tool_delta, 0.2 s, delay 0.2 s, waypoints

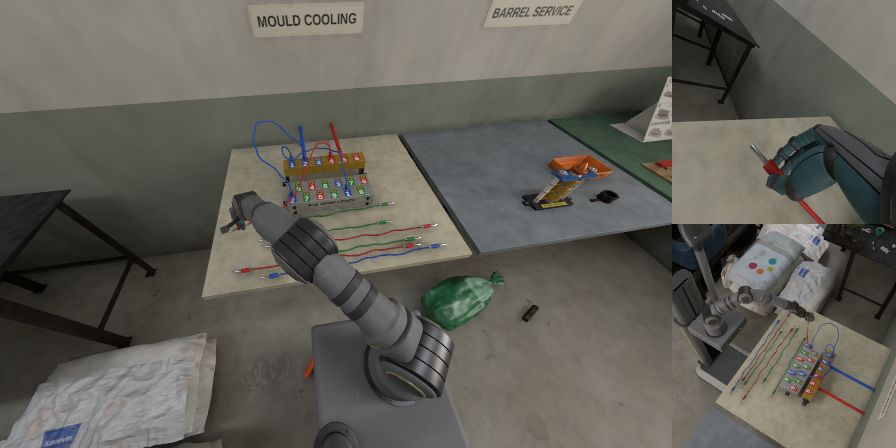R -332 618 486, -9 100 -2, -63 -4 78, 8, tips 13 28 104, 20 49 105, 4 48 105. Base. Head -9 52. Camera 674, 0 78 62, 100 0 0

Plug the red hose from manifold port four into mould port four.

R494493494500500499492t503523491i498491496m501490495 B500500500 E498498
